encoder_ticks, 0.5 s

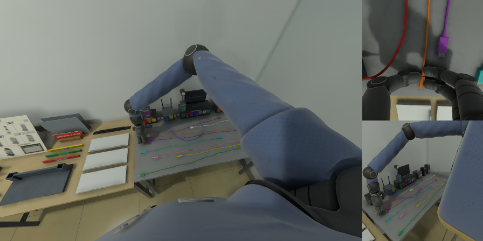R joints 90 -1 -126 88 -51 -2 3, 697 170 783, 4 6 -100, -100 8 -4, 2, tips 0 -13 157, 15 11 158, -15 12 159. Torso joints 810. Base. Head -12 50. Camera 133 -18 1621, 62 -13 -77, -21 -98 0
3067,2038,620,3046,1465,2027,2084,2,0,-13,157,15,11,158,-15,12,159,810,0,0,2048,1911,2618

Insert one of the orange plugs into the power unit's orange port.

3064,2087,700,3060,1398,2046,2328,0,0,5,145,15,-5,150,-15,-5,150,810,0,0,2048,1911,2618
